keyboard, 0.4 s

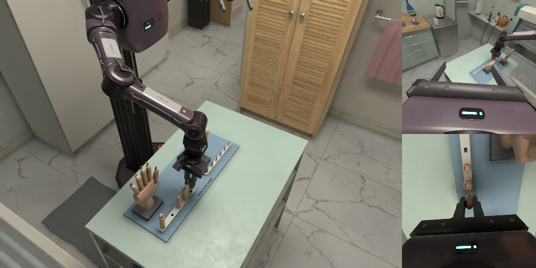R -45 1021 737, -10 98 -15, -84 0 54, 17. L 150 589 1316, 22 41 -89, -96 -5 -26, 110. Base. Camera 1107, 0 71 70, 100 0 0

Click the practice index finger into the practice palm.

R> d5 r23 w8 x17
